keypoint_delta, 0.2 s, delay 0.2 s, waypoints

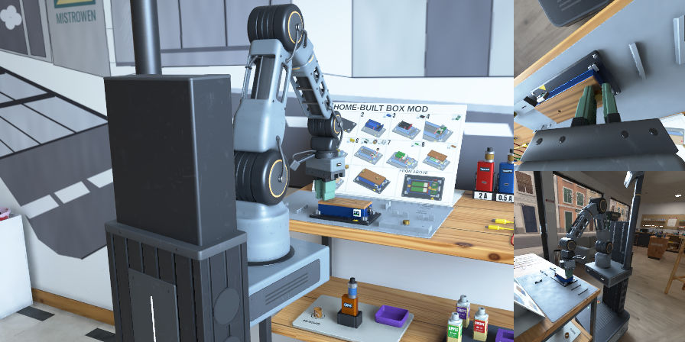R 169 372 1385, 0 100 0, -63 0 78, 14. Base. Camera 1281, -1 21 98, 100 3 0

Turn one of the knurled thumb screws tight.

R500499500481501506520501495 B500500500
